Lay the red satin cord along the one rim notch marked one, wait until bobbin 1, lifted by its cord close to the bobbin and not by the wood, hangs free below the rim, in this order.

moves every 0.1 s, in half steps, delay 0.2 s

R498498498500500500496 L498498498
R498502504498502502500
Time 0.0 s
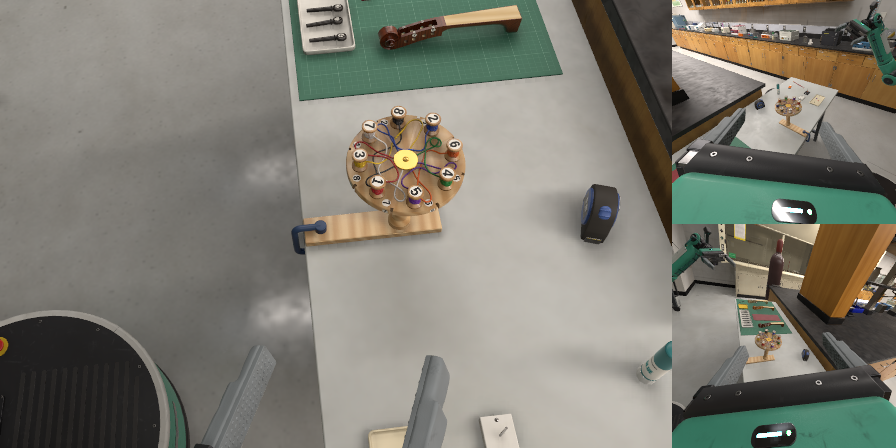C560 R498599287530519593589461479110e422657214 L458605448564529429424519438110e355653480

R500508514496506506492
R502516528494514512500
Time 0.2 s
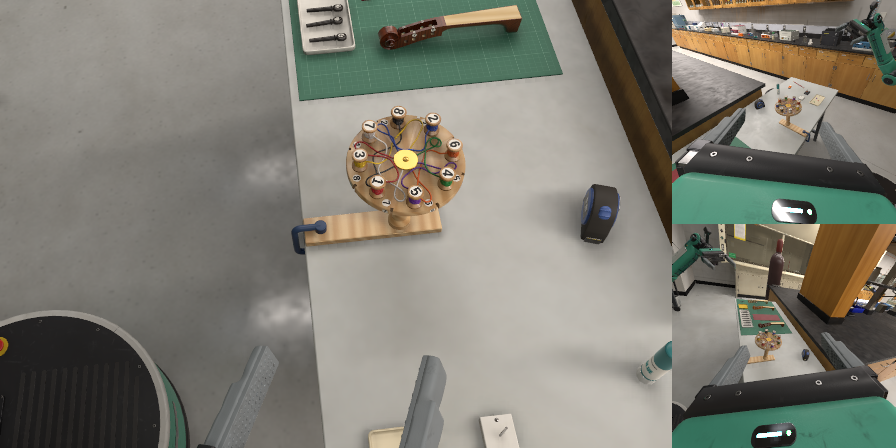C560 R498599287530519593590461479106e422657214 L459605448564529429424519438110e355653480

R503526540490520518492
R505530548486522522500
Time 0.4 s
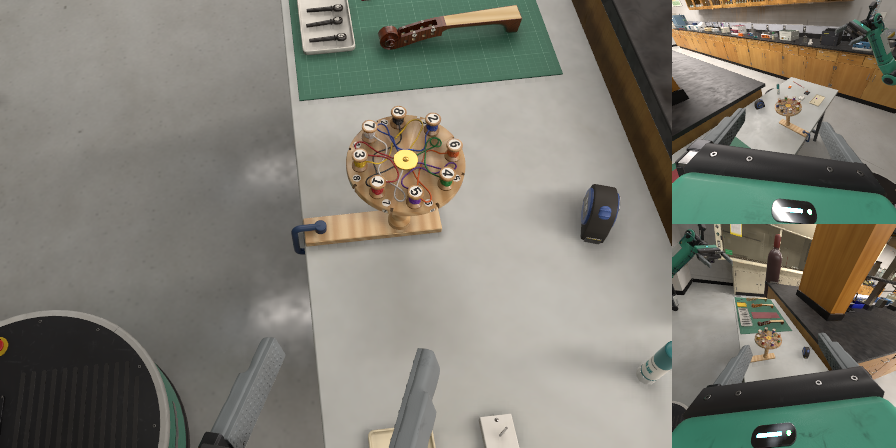C560 R498600290533522592590463477098e422657214 L459605448564529429424519438110e355653480

R507532552484522524491
R507532552486524524500
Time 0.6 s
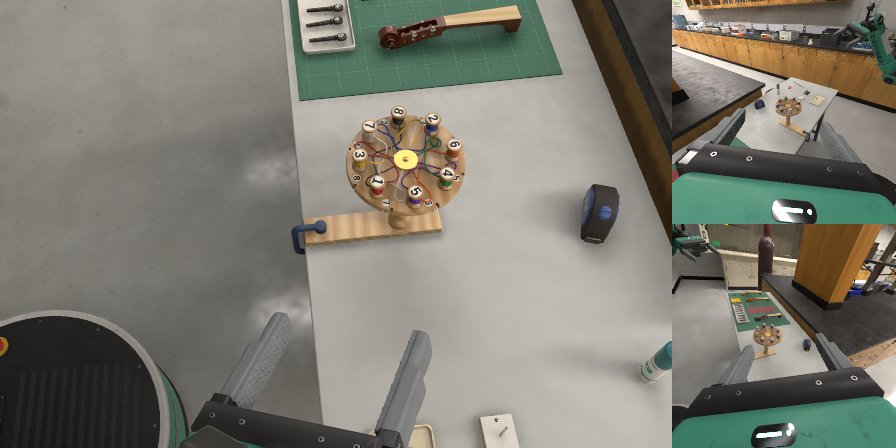C560 R499604295538529588591469471090e423656213 L459605448564529429424519438110e355653480

R505534552486524522491e532486529
R505534552484524522500
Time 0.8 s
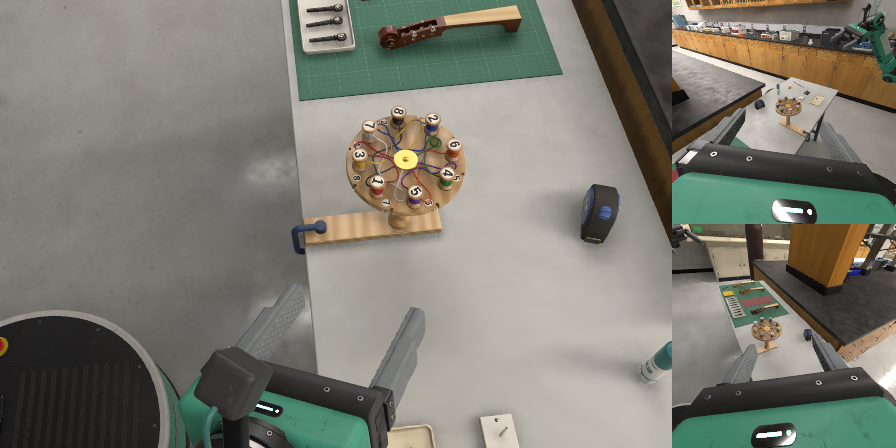C560 R500607301542538582590475465081e425653214 L459605448564529429424519438110e355653480

R505534552484524524492
R505532552486524524500
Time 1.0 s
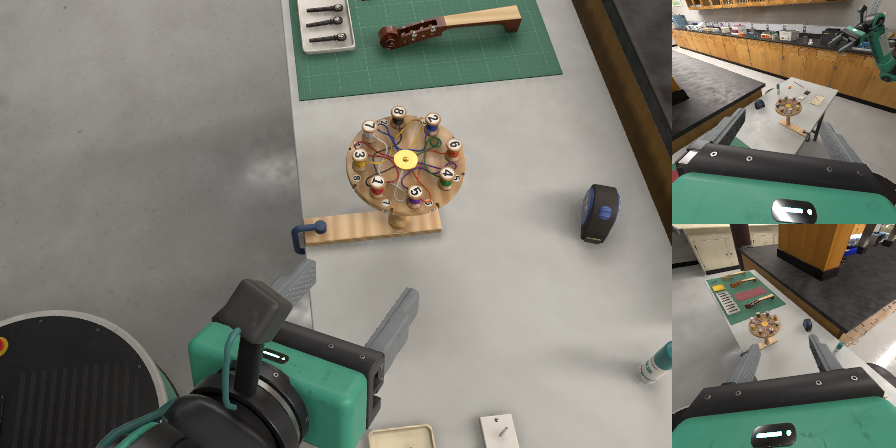C560 R501611307546546576589481458072e428652217 L459605448564529429424519438110e355653480

R507532552486524524491
R507532552486524524500
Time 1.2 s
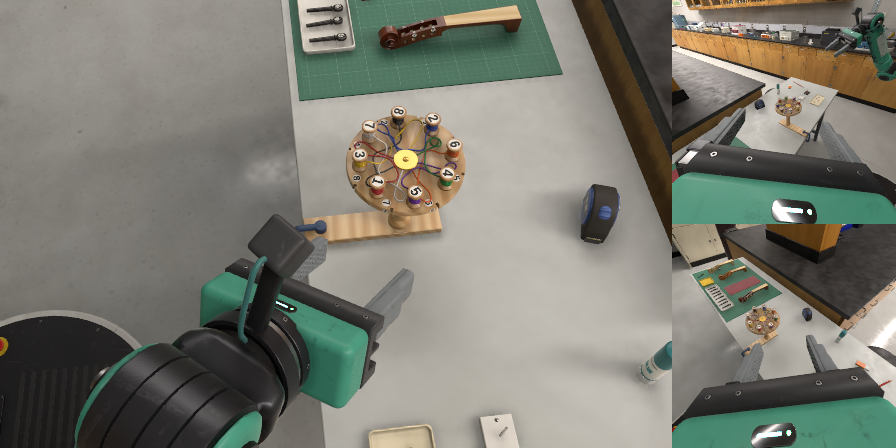C560 R502615313548555568586486451064e432650221 L459605448564529429424519438110e355653480

R505532552486524522491
R505532552484524522500
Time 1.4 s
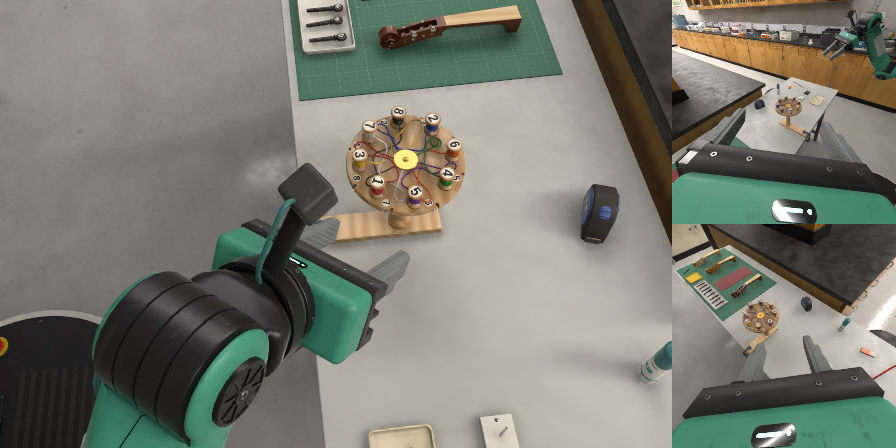C560 R503619319548563560582491444055e437648227 L459605448564529429424519438110e355653480

R505532552484524524492
R507534554486522524500e533482579
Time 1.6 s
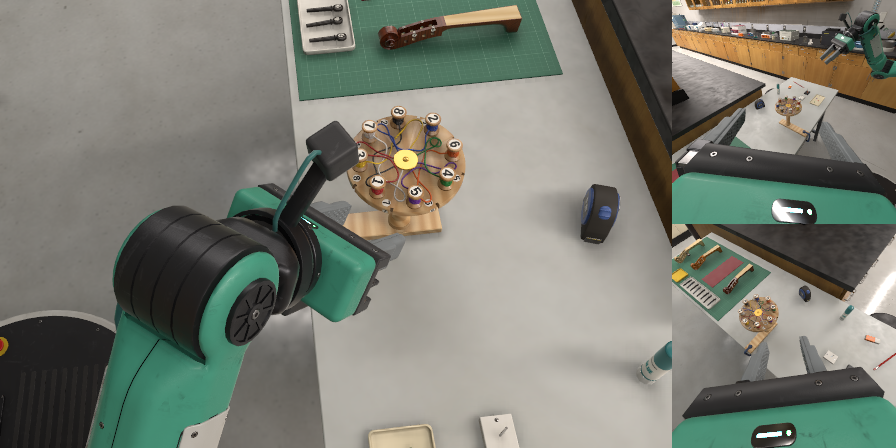C560 R503623326548571552577494437046e441645233 L459605448564529429424519438110e355653480

R507538558484518524491e529484584
R509542564484514528500
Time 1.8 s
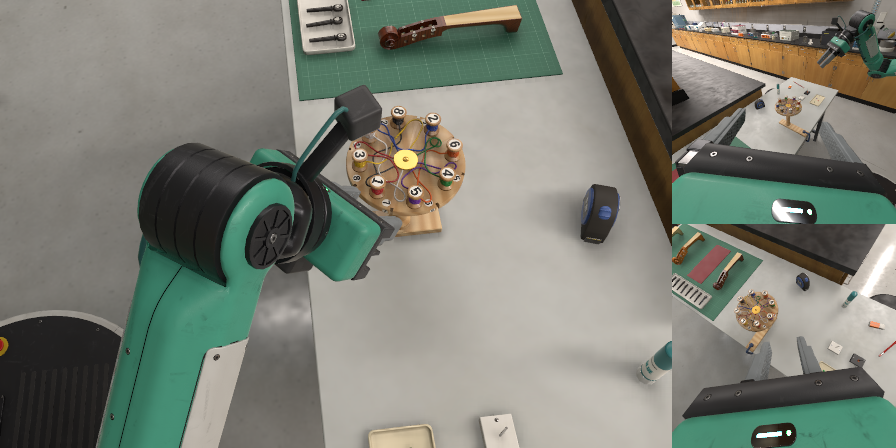C560 R504627332545578543572497430038e445642241 L459605448564529429424519438110e355653480

R509544570484510530492
R509546574482508530500
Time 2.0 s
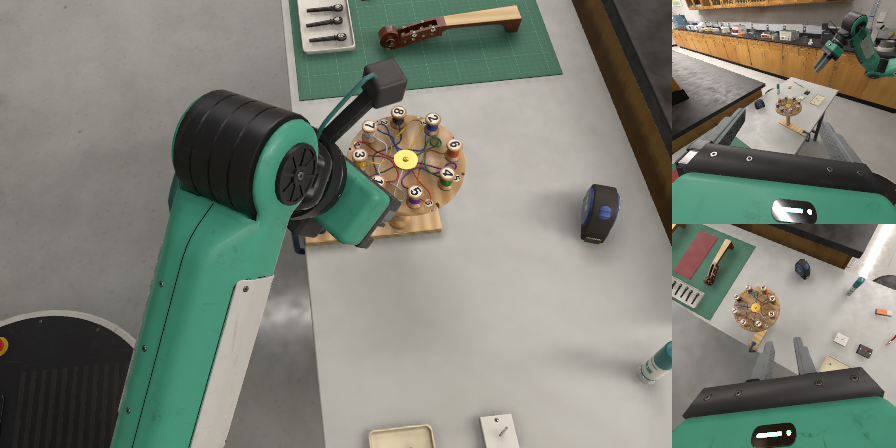C560 R505632339540585535567499426029e448641250 L459605448564529429424519438110e355653480

R509548576482506530492
R511548576484504530500
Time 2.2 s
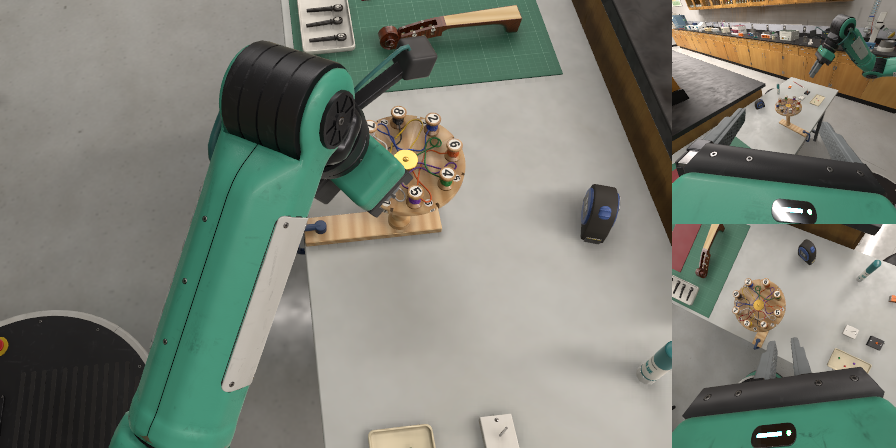C560 R507637347530591528564502424021e451638260 L459605448564529429424519438110e355653480

R511546574484504528497
R507536562486504524500
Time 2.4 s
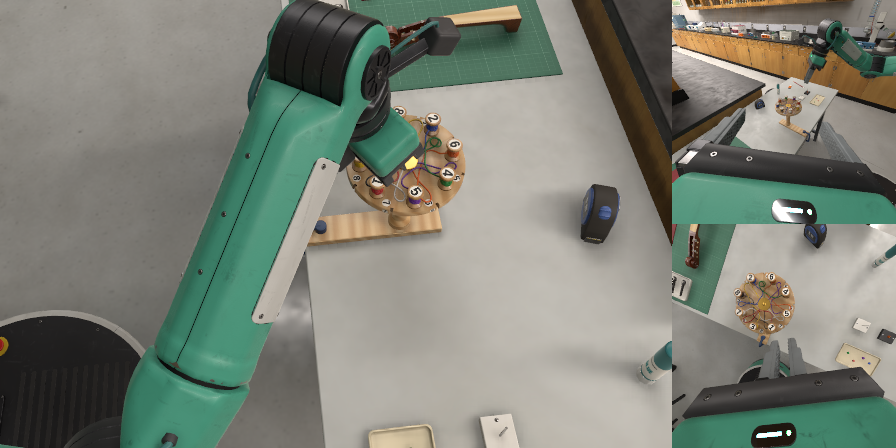C560 R508643356520596520562504422013e453634271 L459605448564529429424519438110e355653480

R503526544490502518500
R502514522496502508500
